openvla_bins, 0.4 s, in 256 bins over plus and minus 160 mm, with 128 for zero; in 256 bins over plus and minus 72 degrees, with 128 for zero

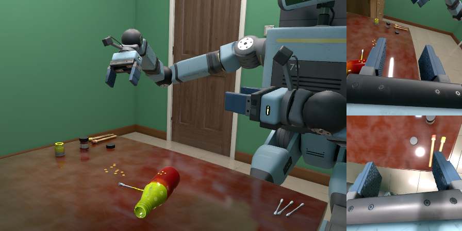R -175 -117 1004, -16 91 -39, -91 2 42, 85. L 140 -36 633, -75 -18 63, 66 -23 72, 55. Camera 326, 3 -97 -22

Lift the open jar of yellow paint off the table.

78 167 86 137 146 129 220 99 144 135 140 133 150 136
